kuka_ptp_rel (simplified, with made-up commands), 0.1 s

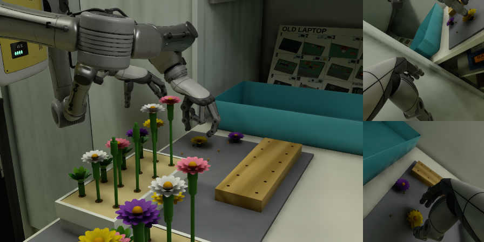R joints 79 26 -77 92 -134 93 -76, 606 17 63, 0 0 -100, 93 -38 0, 54, tips 13 16 134, 26 86 136, 7 86 136, -11 44 71. L joints -1 7 -45 139 -51 -110 26, 396 208 70, 11 37 -92, -95 -24 -21, 104, tips 9 10 133, 25 -112 135, 6 -113 135, -11 -113 131. Torso joints 715. Base. Camera 769 -1013 459, -19 92 -34, 98 20 -1

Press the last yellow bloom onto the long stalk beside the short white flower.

R: PTP_REL {A1 -0.42, A2 -0.24, A3 -0.42, A4 -0.33, A5 -0.47, A6 -0.45, A7 0.21}
R: GRIP(53.5)
